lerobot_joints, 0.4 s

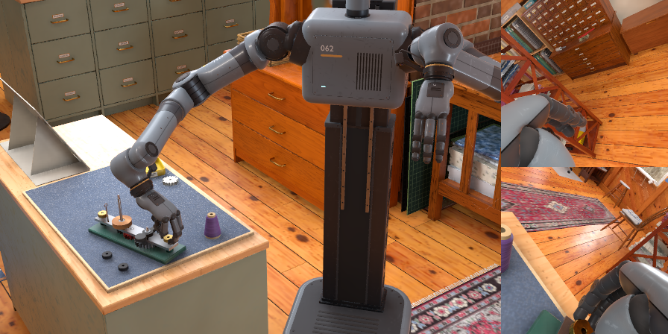R joints 8 61 -12 83 98 -72 -77, 500 -429 76, 0 0 -100, 33 94 0, 18, tips 17 30 123, 25 65 124, 6 65 124, -14 43 56. L joints 44 64 -19 128 59 -98 53, 564 218 443, 0 1 -100, -100 1 0, 96, tips 17 13 122, 29 -106 123, 6 -107 125, -18 -107 121. Torso joints 719. Base. Camera 1977 253 1094, -85 -26 -45, -27 96 -3
{"right_j1.pos": 8.2, "right_j2.pos": 60.5, "right_j3.pos": -12.1, "right_j4.pos": 82.9, "right_j5.pos": 97.7, "right_j6.pos": -72.0, "right_j7.pos": -76.9, "right_grip.pos": 19, "right_thumb_x.pos": 17.4, "right_thumb_y.pos": 30.0, "right_thumb_z.pos": 123.1, "right_index_x.pos": 25.1, "right_index_y.pos": 64.7, "right_index_z.pos": 124.4, "right_middle_x.pos": 5.6, "right_middle_y.pos": 64.8, "right_middle_z.pos": 123.7, "right_ring_x.pos": -13.5, "right_ring_y.pos": 42.7, "right_ring_z.pos": 56.5, "left_j1.pos": 44.0, "left_j2.pos": 64.5, "left_j3.pos": -18.6, "left_j4.pos": 127.7, "left_j5.pos": 59.3, "left_j6.pos": -98.2, "left_j7.pos": 52.8, "left_grip.pos": 100, "left_thumb_x.pos": 16.9, "left_thumb_y.pos": 12.7, "left_thumb_z.pos": 121.9, "left_index_x.pos": 29.1, "left_index_y.pos": -106.0, "left_index_z.pos": 123.5, "left_middle_x.pos": 5.6, "left_middle_y.pos": -106.9, "left_middle_z.pos": 124.6, "left_ring_x.pos": -18.0, "left_ring_y.pos": -107.0, "left_ring_z.pos": 121.0, "t1.pos": 719.4, "forward.pos": 0.0, "left.pos": 0.0, "turn_left.pos": 0.0}

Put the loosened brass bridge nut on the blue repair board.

{"right_j1.pos": 7.8, "right_j2.pos": 61.3, "right_j3.pos": -11.3, "right_j4.pos": 84.1, "right_j5.pos": 98.1, "right_j6.pos": -72.4, "right_j7.pos": -76.1, "right_grip.pos": 4, "right_thumb_x.pos": 18.8, "right_thumb_y.pos": 46.0, "right_thumb_z.pos": 118.1, "right_index_x.pos": 24.6, "right_index_y.pos": 58.2, "right_index_z.pos": 122.0, "right_middle_x.pos": 5.6, "right_middle_y.pos": 58.7, "right_middle_z.pos": 121.6, "right_ring_x.pos": -13.4, "right_ring_y.pos": 42.3, "right_ring_z.pos": 56.8, "left_j1.pos": 44.0, "left_j2.pos": 64.5, "left_j3.pos": -18.6, "left_j4.pos": 127.7, "left_j5.pos": 59.3, "left_j6.pos": -98.2, "left_j7.pos": 52.8, "left_grip.pos": 100, "left_thumb_x.pos": 16.9, "left_thumb_y.pos": 12.7, "left_thumb_z.pos": 122.0, "left_index_x.pos": 29.1, "left_index_y.pos": -106.0, "left_index_z.pos": 123.5, "left_middle_x.pos": 5.6, "left_middle_y.pos": -106.9, "left_middle_z.pos": 124.6, "left_ring_x.pos": -18.0, "left_ring_y.pos": -107.0, "left_ring_z.pos": 121.0, "t1.pos": 719.4, "forward.pos": 0.0, "left.pos": 0.0, "turn_left.pos": 0.0}
